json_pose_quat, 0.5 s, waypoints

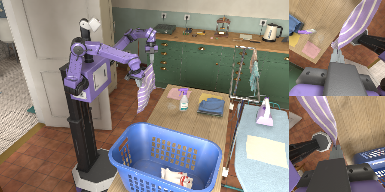R 443 -23 1223, 8 28 -96, 98 -19 2, 2. L 438 257 1280, 7 -10 -99, -89 -45 -2, 2. Base. Camera 962 -1373 2032, -29 80 -53, 94 33 -1
{"right": {"position": [0.443, -0.023, 1.223], "rotation": [0.083, -0.763, -0.630, -0.118], "gripper": 0.002}, "left": {"position": [0.438, 0.257, 1.280], "rotation": [0.025, 0.849, -0.525, 0.059], "gripper": 0.002}, "base": [0.000, 0.000, 0.000]}

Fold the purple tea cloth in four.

{"right": {"position": [0.417, -0.029, 1.247], "rotation": [0.024, -0.728, -0.685, -0.036], "gripper": 0.000}, "left": {"position": [0.417, 0.267, 1.263], "rotation": [0.010, 0.754, -0.657, 0.018], "gripper": 0.000}}
